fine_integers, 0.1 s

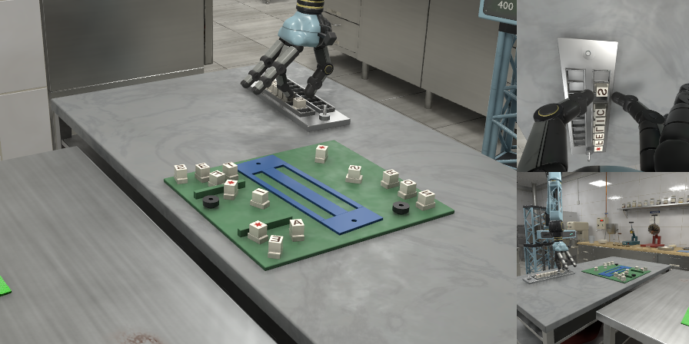R 461 -387 68, 10 -2 -99, 93 -36 10, 29, tips 0 -27 176, 30 125 157, 0 25 178, -30 121 160. Camera 1883 733 702, -68 -60 -42, -66 75 2
46053,-38748,6763,25331,17280,1151,2926,0,-2718,17573,3034,12513,15663,0,2538,17767,-3034,12138,15997

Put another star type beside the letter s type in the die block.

48449,-36073,10023,24384,18662,1221,2949,0,-2734,17562,3034,12492,15697,0,2520,17761,-3034,12590,15597
